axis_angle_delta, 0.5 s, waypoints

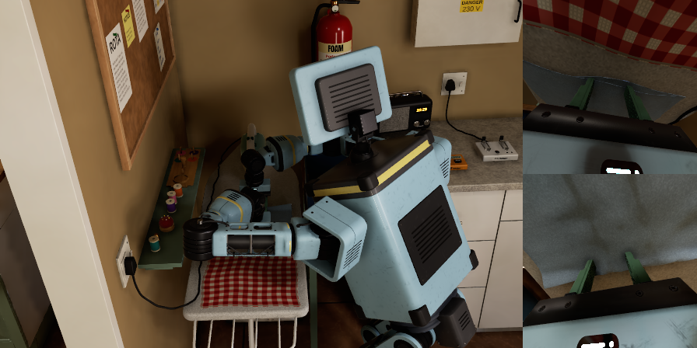R 542 32 893, 0 0 -100, 74 67 0, 54. L 424 162 895, 18 -21 -96, 75 66 0, 55. Base. Camera -681 1222 2095, 60 -60 -52, -73 -68 -6

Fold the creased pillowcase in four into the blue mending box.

right position: -0.1 0.1 -0.4; rotation: 0.53 0.51 0.68 0.7; gripper: 3.3
left position: 0.1 -0.1 -0.1; rotation: -0.93 0.14 -0.34 0.1; gripper: 2.7
base: 0.0 0.0 0.0
